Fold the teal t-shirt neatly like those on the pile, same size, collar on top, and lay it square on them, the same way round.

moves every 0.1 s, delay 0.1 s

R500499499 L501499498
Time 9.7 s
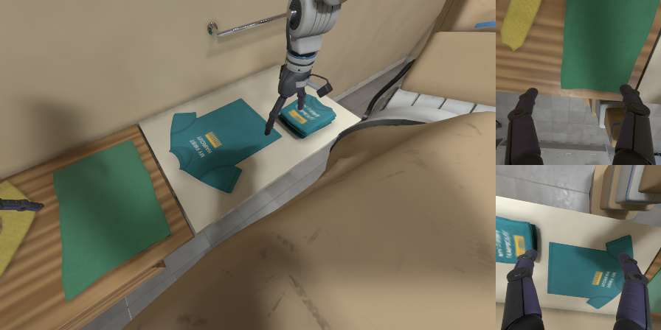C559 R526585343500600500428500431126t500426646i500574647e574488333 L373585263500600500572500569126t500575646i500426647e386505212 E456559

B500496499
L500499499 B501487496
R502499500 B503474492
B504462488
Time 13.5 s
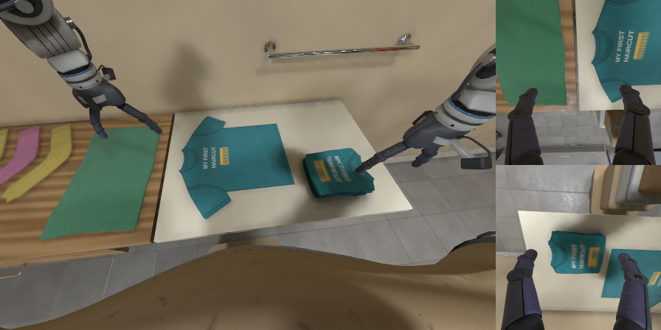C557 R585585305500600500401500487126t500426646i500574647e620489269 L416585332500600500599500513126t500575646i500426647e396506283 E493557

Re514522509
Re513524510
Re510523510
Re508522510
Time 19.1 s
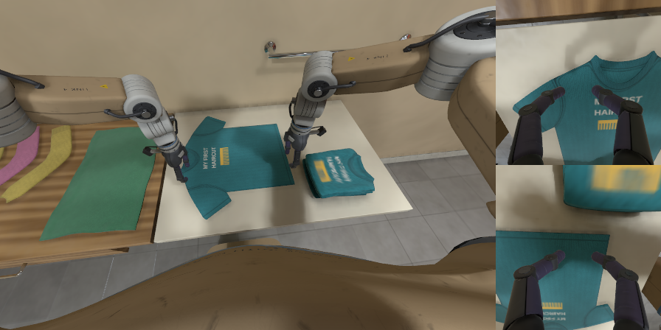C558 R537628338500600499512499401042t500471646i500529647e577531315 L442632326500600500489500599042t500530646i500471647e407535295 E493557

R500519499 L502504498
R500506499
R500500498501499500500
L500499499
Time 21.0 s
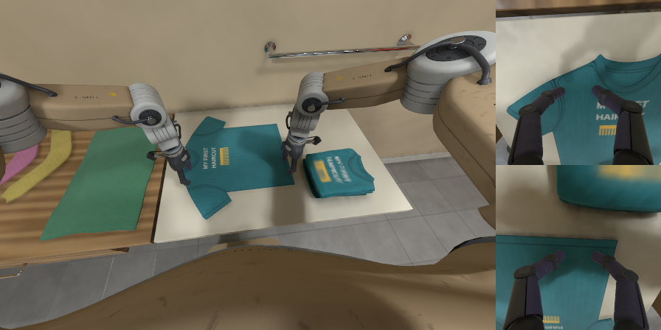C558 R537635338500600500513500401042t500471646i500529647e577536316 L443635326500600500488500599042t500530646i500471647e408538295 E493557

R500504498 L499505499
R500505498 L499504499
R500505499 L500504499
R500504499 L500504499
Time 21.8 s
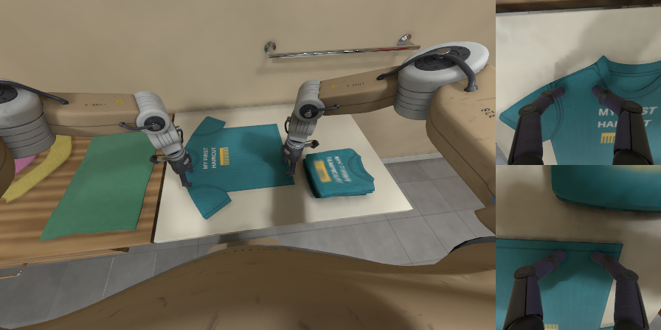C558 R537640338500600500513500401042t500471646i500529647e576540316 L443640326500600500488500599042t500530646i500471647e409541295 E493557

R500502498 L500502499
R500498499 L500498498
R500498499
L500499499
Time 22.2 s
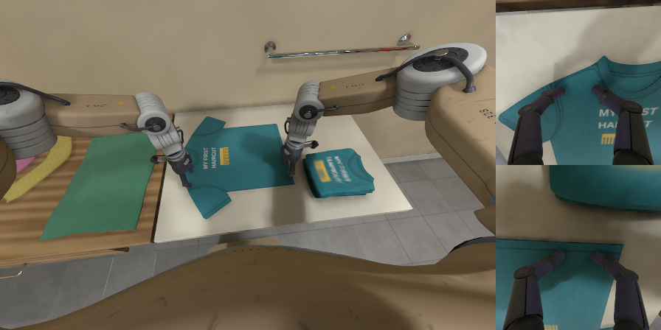C558 R537640338500600500513500401042t500470646i500529646e576540316 L443640326500600500488500599042t500530646i500471647e409541295 E493557

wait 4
R500500499 L500500499
L500501499
R500500499
R500501499 L500501499
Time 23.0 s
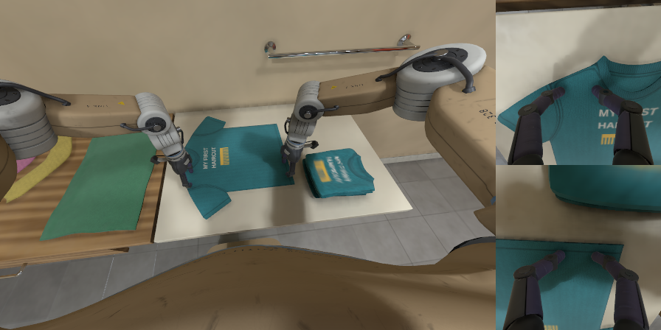C557 R537640338500600500513500401042t500471646i500529646e575540316 L443640326500600500488500599042t500529646i500471647e410542295 E493557

Lt500500499
hold
Ri500501501
hold
L500501499i500501500
Lt500497500i500506499
Lt500494499i500510498
Li500510498
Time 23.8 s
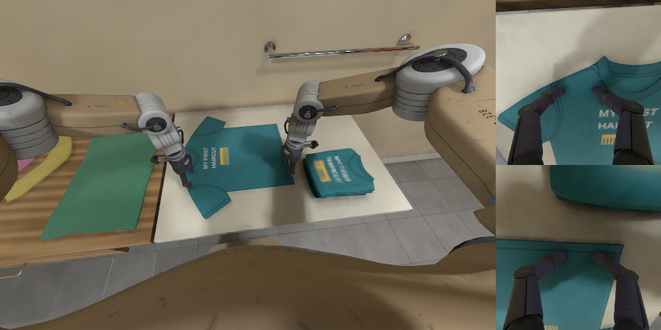C557 R537640338500600500513500401042t500471646i500529646e575540316 L443641326500600500488500599036t500528645i500475645e410542295 E493557

hold
L500500498t500498500i500502500
Lt500499501i500499501
Rt500499501
Ri500500501 Lt500500501i500498501
Rt500505499i500493499 Li500497501
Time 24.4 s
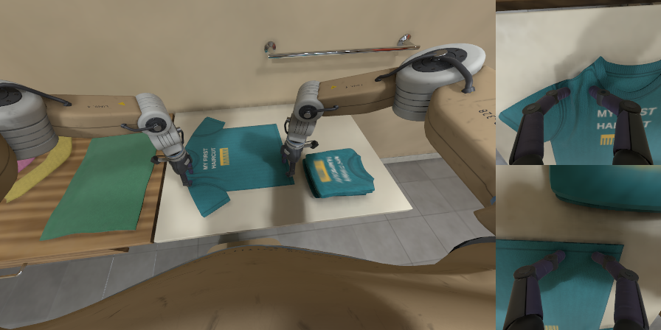C557 R537640338500600500513500401042t500471646i500529647e575540316 L443641326500600500488500599028t500524645i500479645e410542295 E493557

Rt500510497i500486496 L500501498t500502501i500495501
Rt500512497i500483496 Lt500503501i500494501
R501501499t500510498i500486497 Lt500501501i500496501
Rt500505499i500494499 Lt500501501
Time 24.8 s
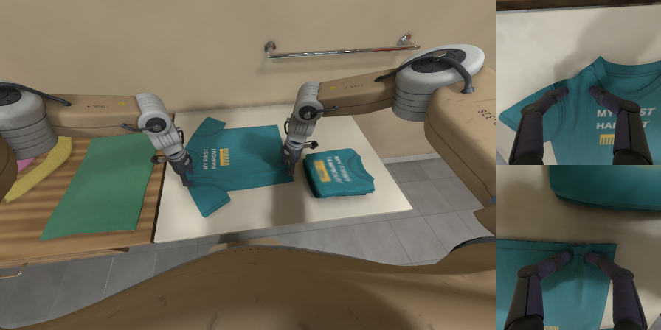C558 R537641338500600500513500401016t500481644i500514643e575540316 L443641326500600500488500599032t500525645i500476645e410542295 E493557

R501500498t500502501i500499501 Li500498502
Ri500502502 Lt500502501
R500501498t500499502i500503502 Li500497502
Ri500503502 Lt500502501
Lt500501501i500499501
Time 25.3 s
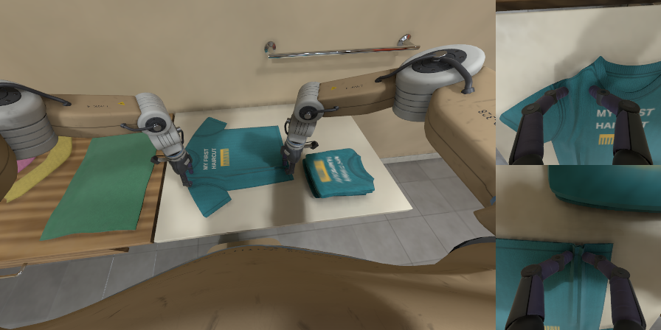C557 R537641339500600501513501401014t500483644i500514645e576540316 L443641326500600500488500599031t500525646i500477646e410542295 E493557

R500501498t500498501i500504501 Lt500497499i500505499
Rt500495502i500507502 L500501498t500493498i500510497
Rt500494502i500509502 Lt500492498i500512497
Rt500493502 Lt500494499i500508498
R501501498t500492502i500508502 Lt500498500i500502500
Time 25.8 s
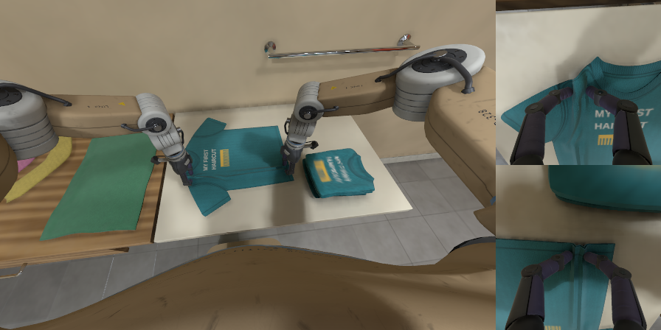C557 R537641338500600500513500401020t500482645i500518645e576540316 L443641326500600500488500599015t500518644i500487644e410542295 E493557

Rt500492502i500508502 L500500499i500499501
R501501499t500492502i500508502 L500501499t500501501i500498502
R500501499 Li500497501
Rt500494502i500507502 Li500497501
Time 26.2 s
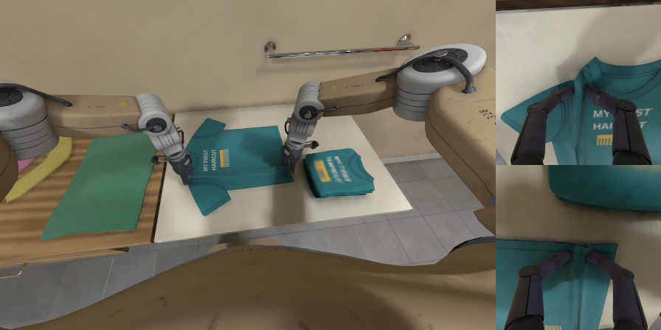C557 R537640338500600500513500401030t500476646i500523646e576540316 L443641326500600500488500599015t500517644i500486645e410542295 E493557

Rt500499501i500502501 Li500497501
R500501499t500504499i500494499 Lt500502501i500497501
Rt500511496i500484495 Lt500503502i500495502
Rt500515495i500478492 Lt500504502i500494502
R500500498t500514495i500480492 Li500497502
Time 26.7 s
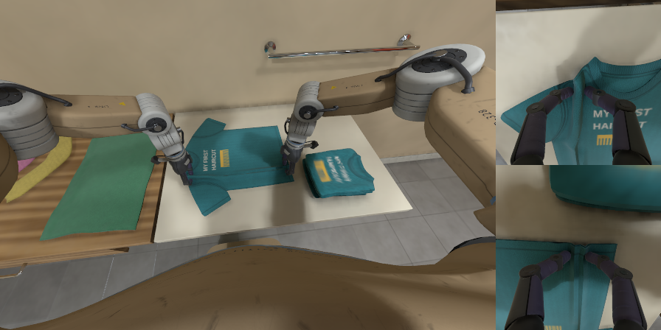C557 R537641338500600500513500401009t500485643i500511643e575540316 L443641326500600500488500599016t500517645i500484645e410542295 E493557

Rt500509498i500488496 Lt500503502i500496502
R500500499t500504500i500496500
Rt500502501i500499501 Lt500503502i500495502
R501501498t500500501i500501501 Lt500504502
Ri500501501 L500501498i500495502
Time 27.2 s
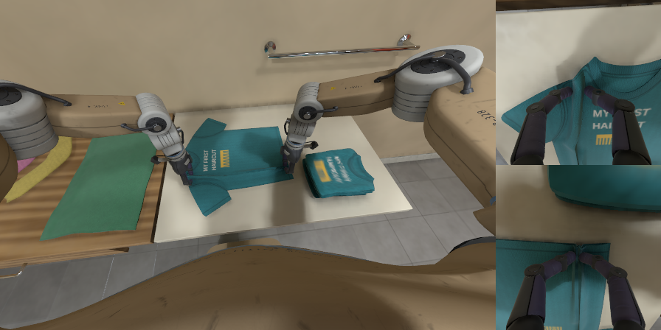C557 R537641338500600500513500401004t500488644i500509643e575540316 L443641326500600500488500599017t500517645i500483646e410542295 E493557

Rt500499501i500502501 Lt500502501i500498501
Rt500498502i500502502 Lt500497500i500505499
Rt500495503i500505503 Lt500493498i500511497
Rt500498501i500500501 Lt500488496i500518493
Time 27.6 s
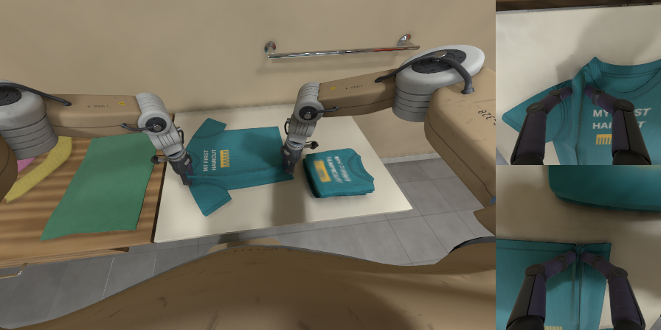C557 R537641338500600501513501401006t500488644i500511645e576540316 L443641326500600500488500599013t500515645i500486646e410542295 E493557

Rt500503499i500494498 Lt500485494i500522490
R500501499t500507497i500488495 Lt500487494i500518491
Rt500508497i500487494 Lt500490496i500514494
R501501498i500488495 L500500498t500492497i500512495
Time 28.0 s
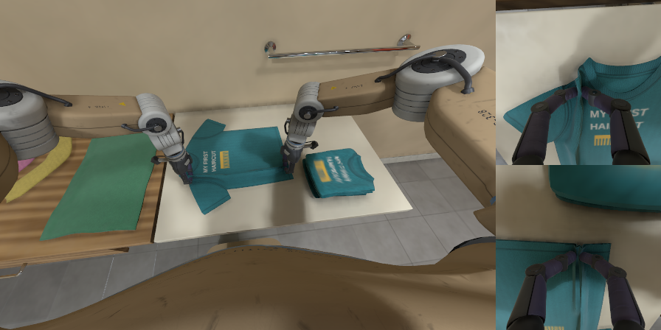C558 R537641338500600500513500401003t500489644i500508644e575540316 L443641326500600500488500599001t500510644i500493644e410542295 E493557

L499501498t500493498i500511496
Ri500489496 Li500509496
Rt500508497i500487495 Lt500492497i500511495
Rt500515493i500478488 Lt500486494i500519490
Rt500519490i500472483 Lt500484493i500522488
Rt500521489i500471482 L500501498t500479489i500529482
Rt500521489i500470481 Li500530481
Lt500479488
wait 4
R501497498 L500497498
R501492498 L500492498
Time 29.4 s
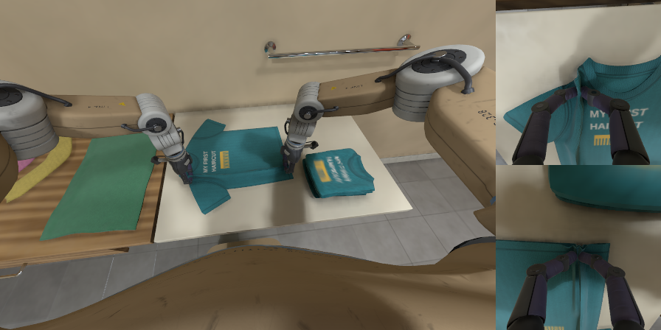C558 R537641338500600500513500401001t500490644i500507644e576540316 L443641326500600500488500599000t500509644i500493644e410542295 E493557

R500487499 L499487499
R500485499t500521488 L499484498
R500483498 L500483498500499500500
R500481498 L500482499
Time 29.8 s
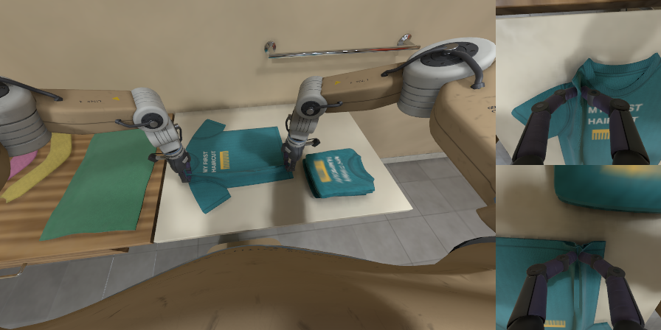C558 R537636338500600500513500401000t500490644i500507644e577536315 L443636326500600500487500599000t500509644i500493644e408538295 E493557

R501480499 L500480499
R501480499 L500479499
R500478499499501500500 L499478498
R500478498 L500478498
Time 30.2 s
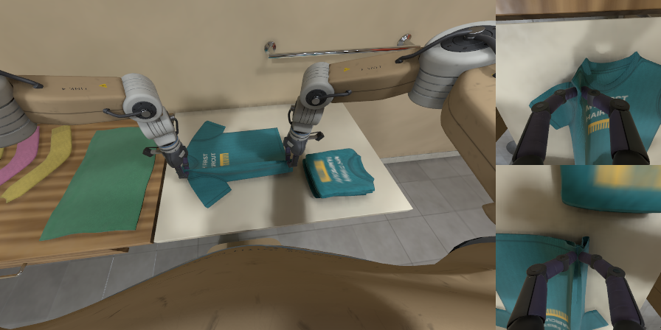C558 R537627338500600500513500401000t500490644i500507644e579531315 L443627326500600500487500599000t500509644i500493644e406533294 E493557

R500477498 L500477498
R501476498 L500476498e502482499
R501476497 L499476498e501478498
R500476497 L500476497e500479497
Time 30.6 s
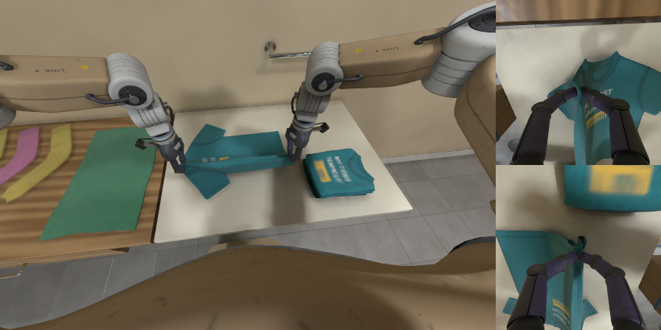C558 R537618338500600500512500401000t500490644i500507644e581525314 L443618326500600500487500599000t500509644i500493644e406525293 E493557

R500477495e498482497 L500477496
R501478495e498478496 L500478495e499484496
R501479495 L500478494e501482496
R500479494 L501479494e501483496
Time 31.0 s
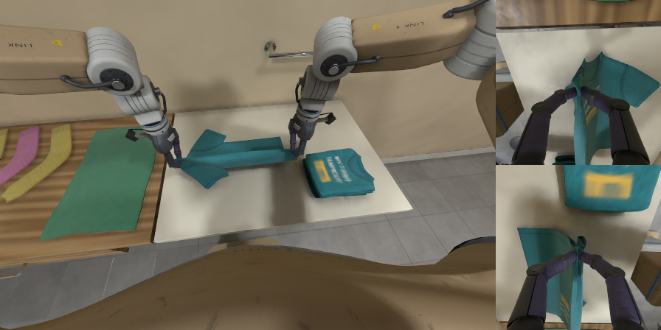C558 R538608336500600500512500401000t500490644i500507644e581516312 L443608324500600500487500599000t500509644i500493644e405516291 E493557

R500480493e499485496 L501481494e501486496
R501481494e498482495 L501481494e501485495
R501483494e499486495 L500483493e502484495
R501484494 L500485493e501486495
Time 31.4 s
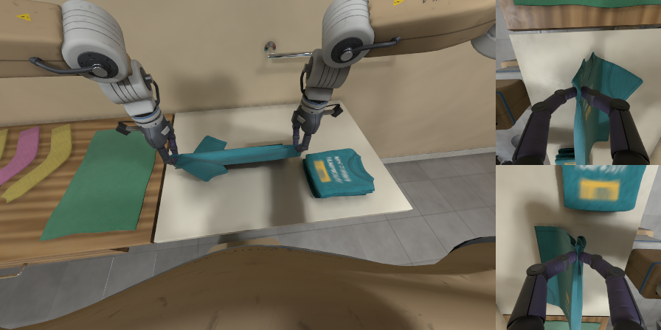C558 R538600334500600500512500401000t500490644i500507644e582510310 L443600322500600500487500599000t500509644i500493644e405509289 E493557

R501487495 L501487495
R500489495 L501488495
R500493497
R500497498 L500497498
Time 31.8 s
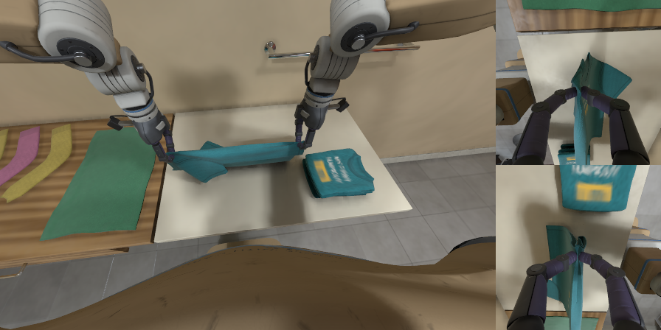C558 R538595333500600500512500401000t500490644i500507644e583507309 L443595320500600500487500599000t500509644i500493644e405506288 E493557

hold
hold
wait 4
R500493497 L500493497
R501487495e498489495 L501488495
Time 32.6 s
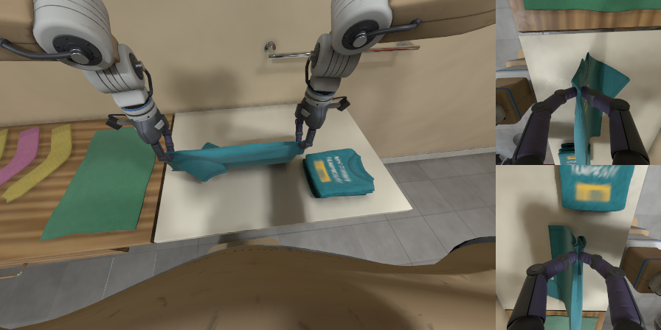C558 R538595332500600499512499401000t500490644i500507644e583507309 L444595320500600500487500599000t500509644i500493644e404506287 E493557

R501485493e497485493 L501485494
R501484493499500500500e498487494 L500483493499500500500e502488494
R501482492 L500482492e503483492
R501481491 L501482491499500500500e502485492
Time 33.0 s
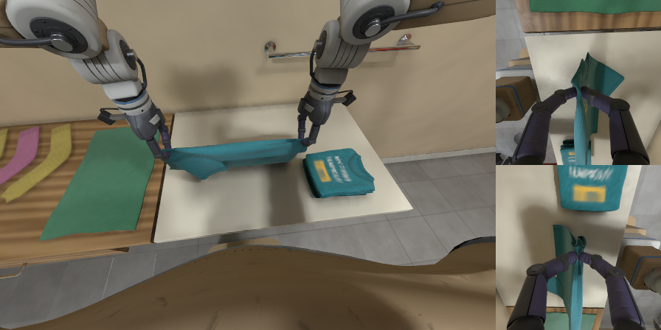C558 R538588330500600499512499401000t500490644i500507644e584500306 L444588318500600499487501599000t500509644i500493644e405500284 E493557

R501480490499500499500 L502481490e500488493
R501480489e498487492 L501480489499500500500e500489493
R501480488498500500500e499483489 L501479488498500500500e501486491
R502479487 L501479487e502484489
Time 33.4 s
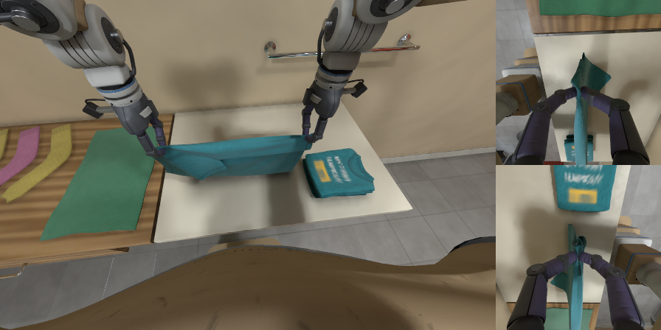C558 R539580326500600498512498401000t500490644i500507644e585494301 L444580314500600498487502599000t500509644i500493644e404494280 E493557

R502479486499500500500 L502480486498500500500e501485489
R502480485 L502480485e500488490
R501481485498500500500e501487489 L502481485e498490490
R501481484e499485486 L502481483498500500500e498491490
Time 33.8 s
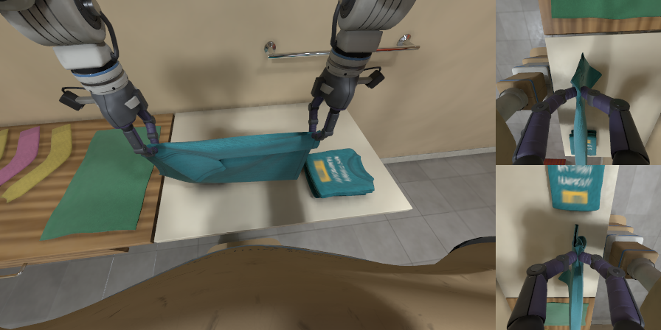C557 R539572320500600496512496401000t500490644i500507644e587488296 L445572308500600496487504599000t500509644i500493644e404488275 E493557

R502481482498500499500e501487487 L502481482e500488488
R503482481498500499500e502490490 L502482481498500499500e501486485
R503482480497500500500 L502482480497500499500e500487486
R502482479497500500500 L502482479497500500500
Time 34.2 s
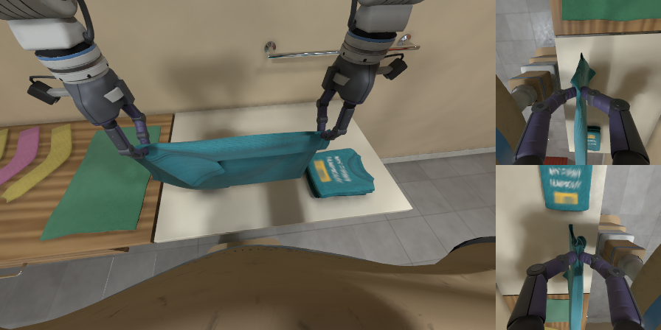C557 R541564313501600494512493401000t500490644i500507644e589483291 L446564301501600494487506599000t500509644i500493644e403482269 E493557

R502484478497500499500 L503484478497500500500
R503486478 L502486478497500500500
R503487477498500500500 L502487477497500500500
R502489477497500500500 L503489477
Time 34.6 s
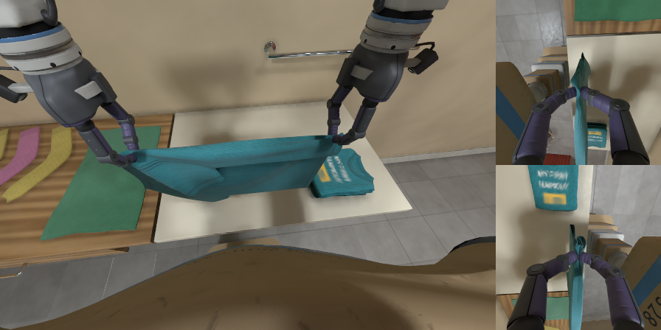C557 R542558304501600491512491401000t500490644i500507644e592481286 L447558292501600490487510599000t500509644i500493644e401480264 E493557

R502491478 L503491478498500499500
R502493479498500500500 L502493479497500499500
R502495480497500500500 L502495479
R503496480 L503496480498500500500
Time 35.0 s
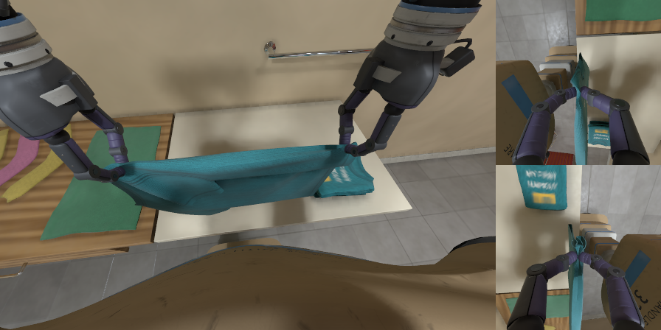C557 R543555295501599488512488402000t500490644i500507644e595480284 L448554283502599488487512598000t500509644i500493644e398479261 E493557

R503496481 L502496481
R502496481498500499500 L502496482
R501497482 L502497482498500500500
R501498483 L502498483
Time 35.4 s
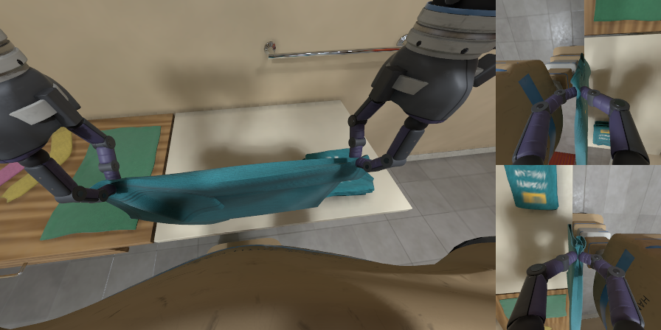C557 R544553287502599486512485402000t500490644i500507644e598480282 L449553275502599486487514598000t500509644i500493644e396479259 E493557

R502498485499500500500 L502498485
R502498487 L502499487499500499500
R501499492499500500500 L501499492
hold
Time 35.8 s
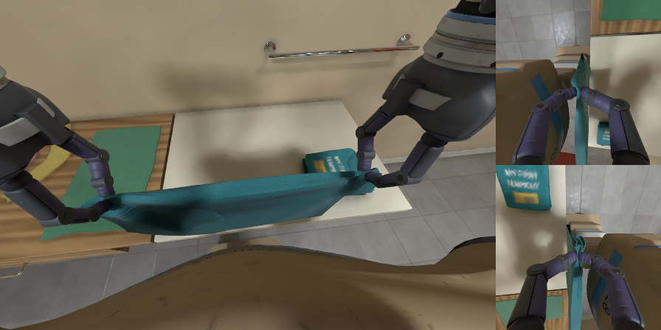C557 R545553281502599485512485402000t500490644i500507644e600481281 L450553269502599485487515598000t500509644i500493644e394480258 E493557

hold
hold
hold
hold
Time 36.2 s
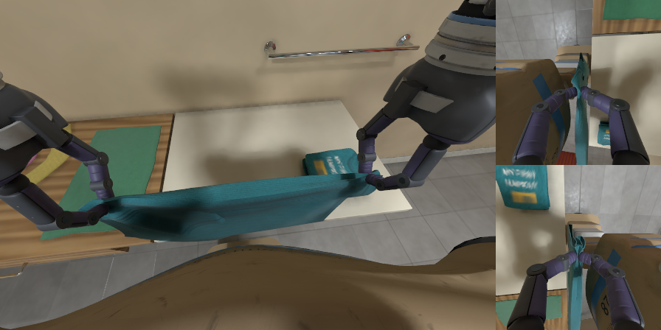C557 R545553281502599484512484402000t500490644i500507644e600481281 L450553269502599485487516598000t500509644i500493644e394480258 E493557

R500499498
hold
hold
hold
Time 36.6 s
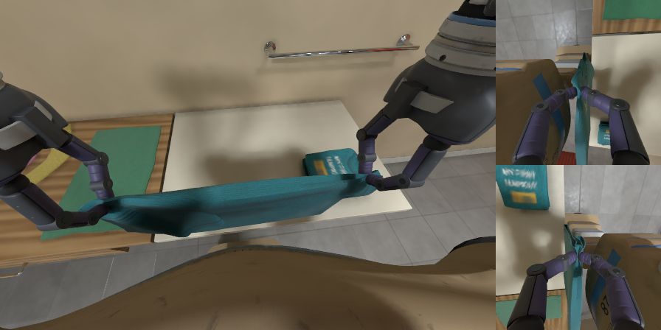C557 R544553281502599484512484402000t500490644i500507644e600481281 L450553269502599485487516598000t500509644i500493644e394480258 E493557

hold
hold
hold
hold
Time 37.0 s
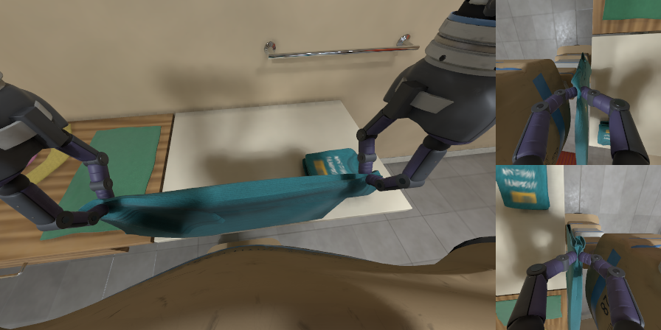C557 R545553281502599484512484402000t500490644i500507644e600481281 L450553269502599485487516598000t500509644i500493644e394480258 E493557

hold
hold
hold
hold
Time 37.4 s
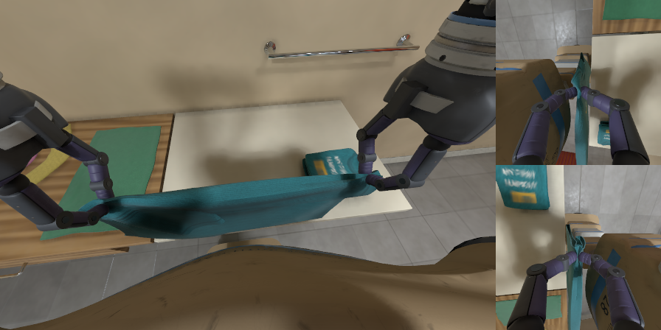C557 R545553281502599484512484402000t500490644i500507644e600481281 L450553269502599485487516598000t500509644i500493644e394480258 E493557

hold
hold
hold
hold
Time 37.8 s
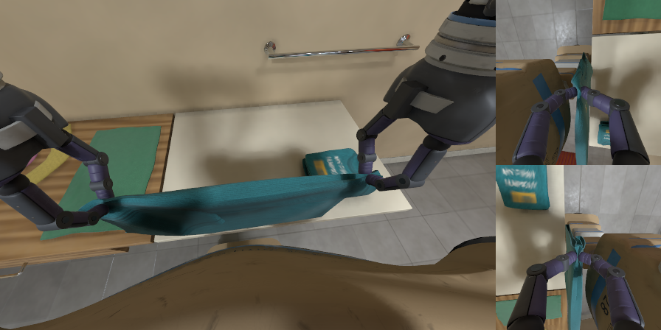C557 R545553281502599484512484402000t500490644i500507644e600481281 L450553269502599485487516598000t500509644i500493644e394480258 E493557

hold
hold
hold
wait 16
R499502501 L500502501
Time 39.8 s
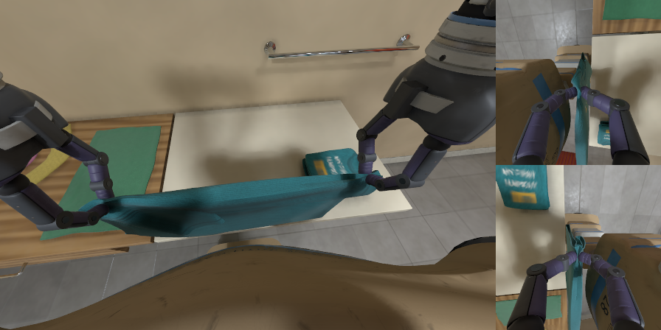C557 R545553281502599484512484402000t500490644i500507644e600481281 L450553269502599485487516598000t500509644i500493644e394480258 E493557

R499505504501500501500 L499505504501500500500
R499507506 L499507506
R499507507501500500500 L499507507501500501500
R499508507502500500500 L499508507502500501500
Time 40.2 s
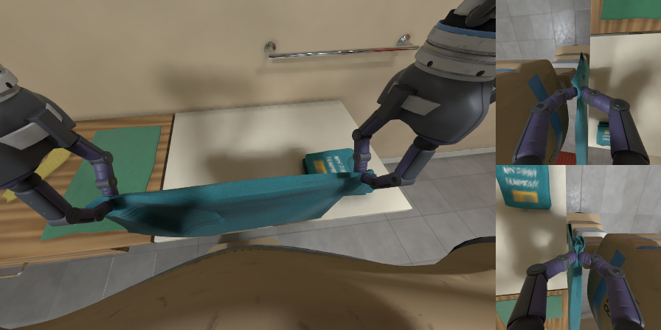C557 R544556284502599485512485402000t500490644i500507644e599482284 L450556272502599485487515598000t500509644i500493644e395481261 E493557

R499508507502500500500 L499508507502500500500
R499509508502500500500 L499509508502500500500
R499509509 L499510509
R499510510502500500500 L498510510501500500500
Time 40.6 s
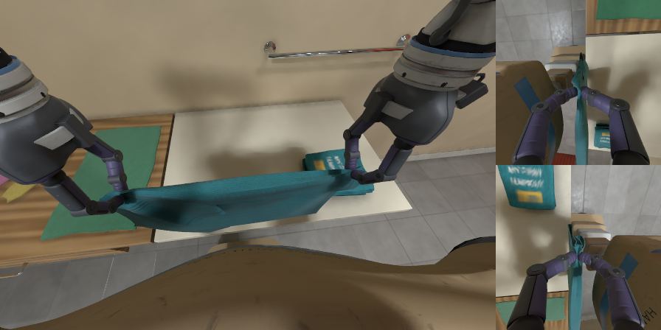C557 R544560288502599487512487402000t500490644i500507644e598484287 L449560276501599487487513598000t500509644i500493644e396482264 E493557

R498511511 L498510511502500500500
R498511511 L498511511
R499511512501500501500 L498512512
R499512512502500501500 L499512512502500500500
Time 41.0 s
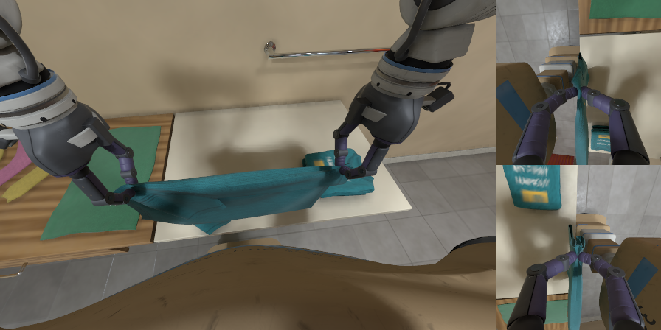C557 R543566293502599488512488402000t500490644i500507644e596486291 L449565281501599489487511598000t500509644i500493644e397485268 E493557

R498513513502500500500 L499512513
R498513513502500500500 L498513513
R498513514 L497514514502500500500
R498514514502500500500 L498514514
